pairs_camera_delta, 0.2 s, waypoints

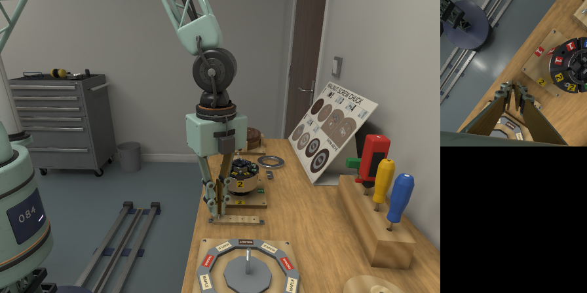R -9 152 698, 0 93 38, 89 -17 42, 6. Camera 432, 0 -93 -38

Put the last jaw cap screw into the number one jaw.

position x=+0 y=-18 z=-7 rotation rx=+0.0 ry=-0.5 rz=-0.2 grip=-6
